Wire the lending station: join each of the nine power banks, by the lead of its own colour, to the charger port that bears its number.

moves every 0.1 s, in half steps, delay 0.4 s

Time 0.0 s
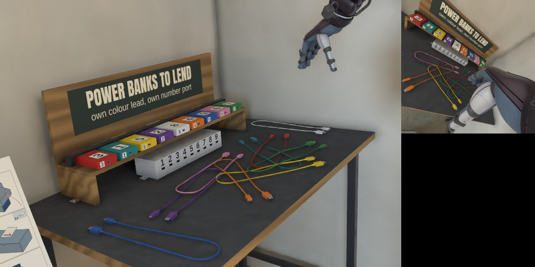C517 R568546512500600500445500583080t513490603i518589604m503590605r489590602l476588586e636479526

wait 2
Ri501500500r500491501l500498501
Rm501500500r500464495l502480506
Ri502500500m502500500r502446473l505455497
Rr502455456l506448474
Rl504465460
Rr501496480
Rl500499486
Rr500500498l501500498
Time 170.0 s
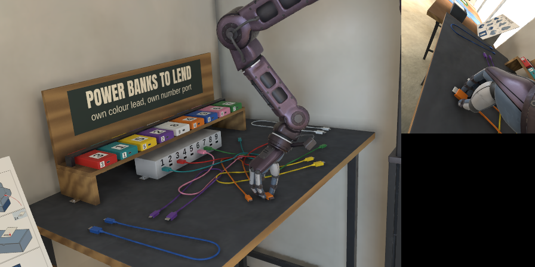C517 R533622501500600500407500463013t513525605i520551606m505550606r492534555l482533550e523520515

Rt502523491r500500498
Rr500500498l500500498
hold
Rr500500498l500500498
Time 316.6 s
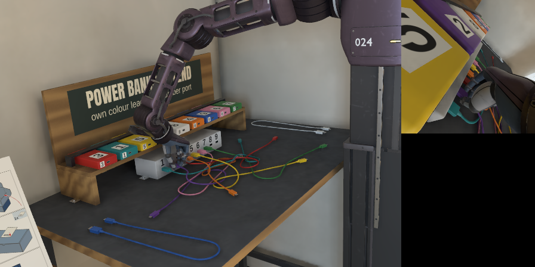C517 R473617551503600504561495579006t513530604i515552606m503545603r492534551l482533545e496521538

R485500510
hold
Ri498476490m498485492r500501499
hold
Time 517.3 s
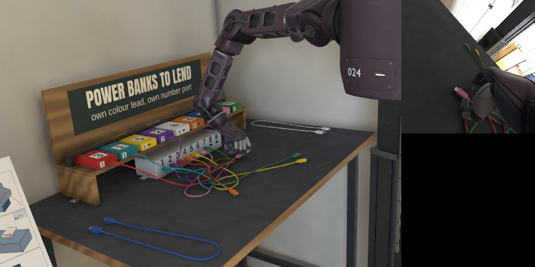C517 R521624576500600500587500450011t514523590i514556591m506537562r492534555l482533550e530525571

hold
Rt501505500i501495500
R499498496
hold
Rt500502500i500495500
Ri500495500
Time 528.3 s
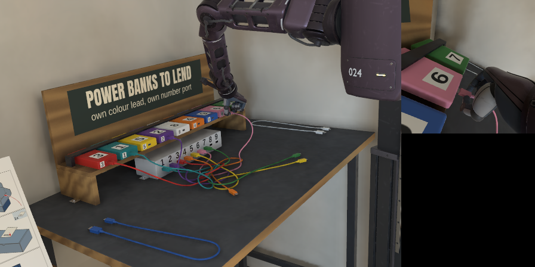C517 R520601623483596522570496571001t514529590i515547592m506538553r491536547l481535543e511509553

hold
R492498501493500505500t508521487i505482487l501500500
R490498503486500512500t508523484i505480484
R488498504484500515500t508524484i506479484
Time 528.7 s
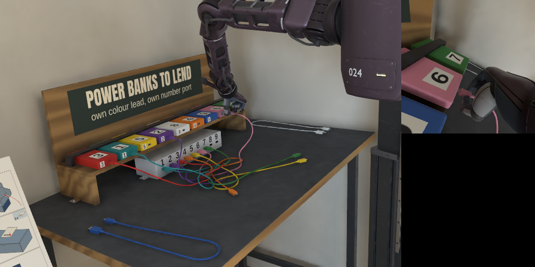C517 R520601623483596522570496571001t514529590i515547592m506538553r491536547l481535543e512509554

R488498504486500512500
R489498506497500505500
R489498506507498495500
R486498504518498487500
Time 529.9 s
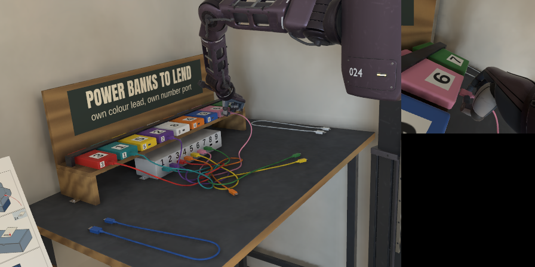C517 R519601624487595527570489571000t514529590i515547592m506538553r491536547l482535543e513509555

hold
hold
R492498501t507523484i505480485
R490498502
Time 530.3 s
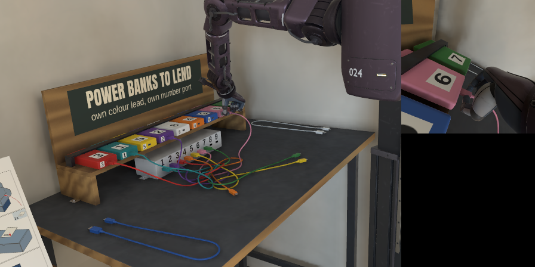C517 R519601624483596522570496571000t515529590i515547592m506538553r491536547l482535543e517507558

hold
R488498504
Rt507522485
hold
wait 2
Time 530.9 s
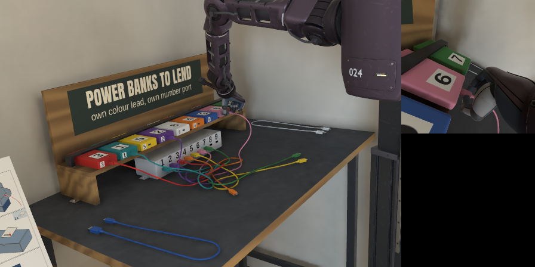C517 R519601624483596522570496571000t514529590i515547592m506538553r491536547l482535543e517507558

hold
R488498504
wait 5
R486498504
hold
hold
hold
hold
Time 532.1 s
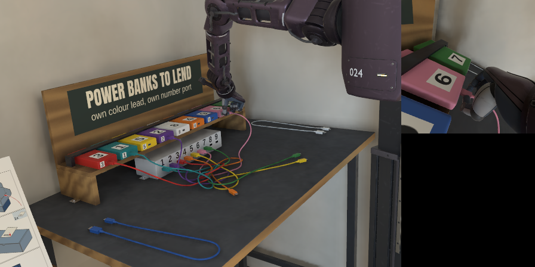C517 R519601624483596522571496571000t514529590i515547592m506538553r491536547l482535543e517507559

hold
hold
R486498504
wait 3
R487498506
hold
R488498504
hold
hold
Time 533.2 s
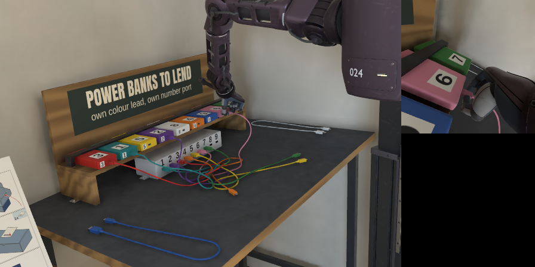C517 R518601624483596522571496571000t514529590i515547592m506538553r491536547l482535543e517507559

R490498503t505512494i503489494
R491498505t500500501i500499500
R493498505t500498500i500502500
R496500503t501496500i500504500
R504500497t501493500i499508499m500499502r500500501l500500501
R507496493t501493501i499508499m500499506r500498505l500500503
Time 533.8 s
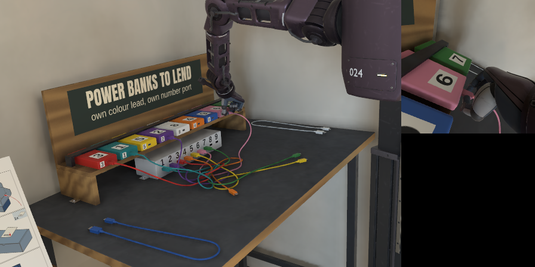C517 R518601625483596522570496571001t514528590i515547592m506538553r491536547l482535543e517507559

R507492493t500496500i499505500m500498506r500499503l500499503
R507488493t500501500m500499506r500498505l501498505
R509488491496498499500t500503499m499500504r500499504l501498503
R514488488493494495500
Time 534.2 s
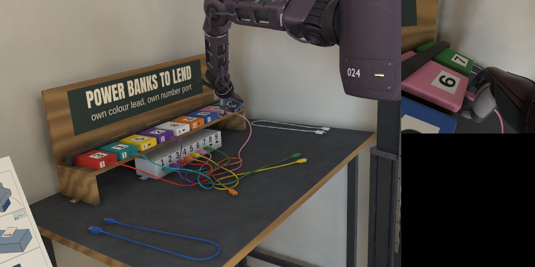C517 R518601625483596522570496571011t514522591i515555592m506537555r491536549l482535544e517506559

R519486481489488492500m500501502l500500501
R525484476486486490500r500500501l500500502
R523484478487488492500r500500501
R518488483491492493500
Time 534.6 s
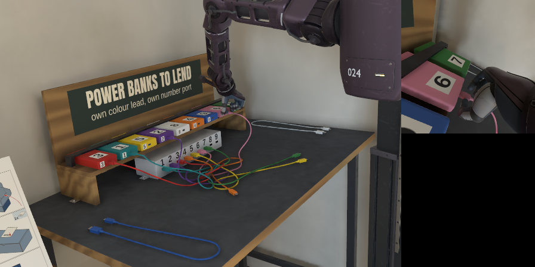C517 R520599624484597519569497573011t514523590i514556592m505536561r491534554l482533548e517504558

R511494490495496497500
hold
hold
hold
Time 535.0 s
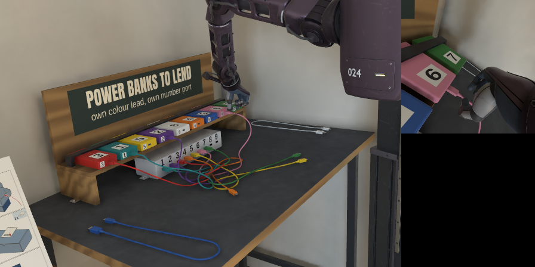C517 R524596620488599509562500578010t514523590i514556592m506537562r491534555l482533550e519498557

R509494491497500496500t500497500i500502499
R520486483495500493500
R532476473492498489500i500502500
R539472466490500487500
R536476470490500489500
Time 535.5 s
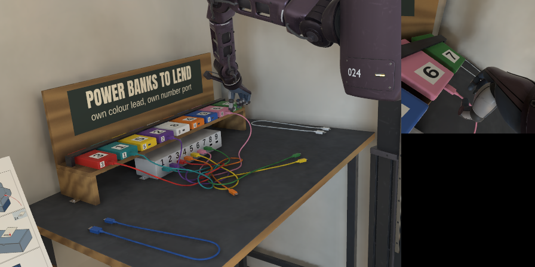C517 R525596619489599509562500579011t514523590i514556592m506537562r491534555l482533550e519497558

R525484480493500491500
R512492488
hold
hold
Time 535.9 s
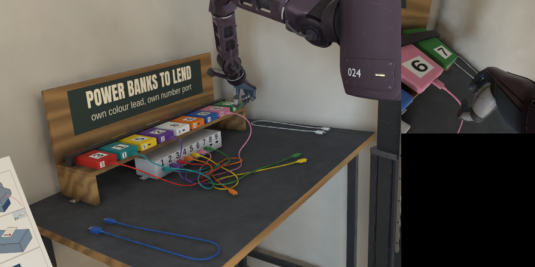C517 R532591614497600502562500579014t514521590i514559592m506537562r491534555l482533550e522491556

hold
R500498498
R502488498e500492502
R502472498e500476502
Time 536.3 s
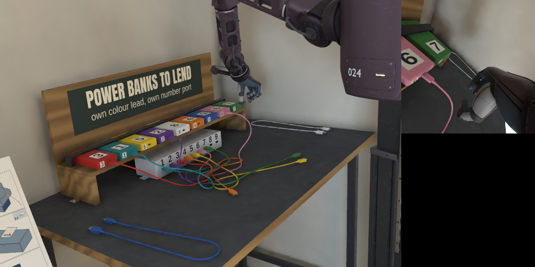C517 R534590612500600500561500579014t514521590i514559592m506537562r491534555l482533550e522489556

R500458498e502462502
R500450498e504454501
R502450498e505454503
R502456498e503458504
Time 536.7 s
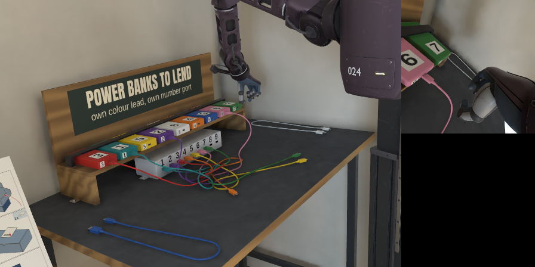C517 R534587612500600500562500579014t514521590i514559592m506537562r491534555l482533550e522486556

R500468498e499468504
R500484498e497486505
Re499498504
hold
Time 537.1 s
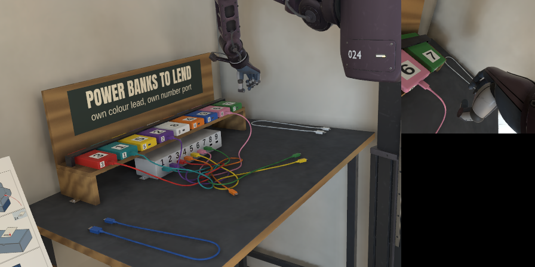C517 R534577612500600500561500579014t514521590i514559592m506537562r491534555l482533550e523476556

hold
hold
R516502498
R534510499
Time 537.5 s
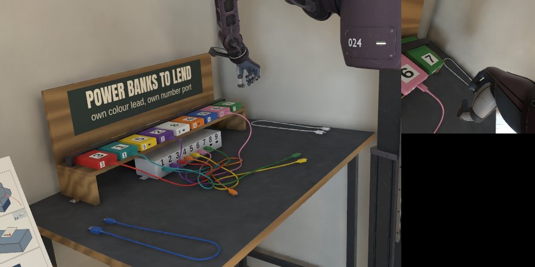C517 R534575612500600500562500579014t514521590i514559592m506537562r491534555l482533550e522475556

R561520503
R580526504500502500500
R586528505
R585528503500502500500e471584498
R590530504e504572524
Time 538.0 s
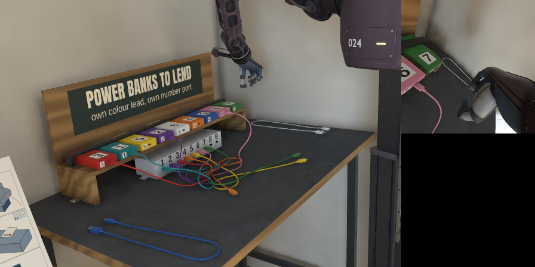C517 R539577612500600500561500579014t514520590i514559592m506537562r491534555l482533550e520478556

R596532507502502500500e529554542
R605532510e544546552
R604532508500502500500e559540558
R604532506500502500500e569536554
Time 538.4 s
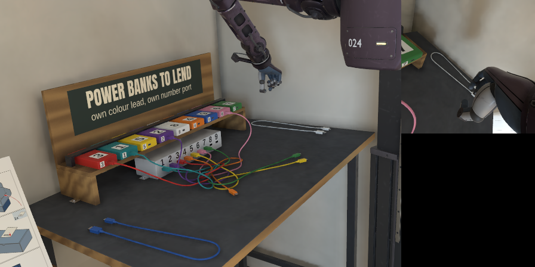C517 R556583614500600500562501578014t514520590i514559592m506537562r491534555l482533550e515495557

R602534507502502498500e571536554
R600536507502502498500
R596542505500502500500
R580554504500502500500e571554528
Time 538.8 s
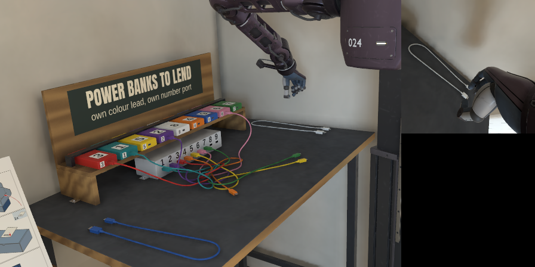C517 R578590616500600500564501577014t514520590i514559592m506537562r491534555l482533550e527504568

R551570502e553562514
R522570499e539556506
R506552497
R499528496
